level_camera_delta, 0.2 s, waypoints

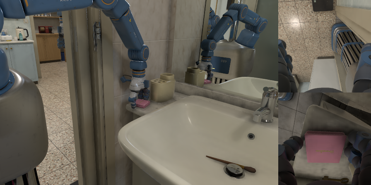R 5 333 854, 2 100 3, 45 -4 89, 70, tips 0 -47 116, 15 46 118, -15 46 118. L -378 120 1083, 0 100 0, 69 0 -72, 115, tips 0 72 116, 15 -71 117, -15 -71 117. Camera 1196, 1 33 94, 100 -2 0

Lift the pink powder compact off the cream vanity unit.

R500501500500500500502t500498500i500500499m500500499 L500500500
